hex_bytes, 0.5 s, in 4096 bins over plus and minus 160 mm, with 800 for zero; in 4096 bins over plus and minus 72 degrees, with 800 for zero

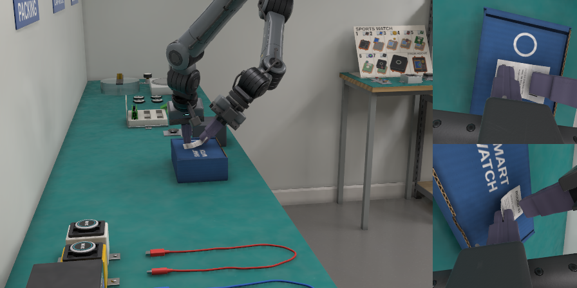R -37 432 1600, -68 73 -10, -72 -68 -11, 0. L -87 429 1592, 0 88 47, 99 -7 14, 0. Base. Camera 521, 0 27 96, 100 1 0

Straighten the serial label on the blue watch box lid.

8027E580E800800800E6B7DD80289B800800800FFF800800800
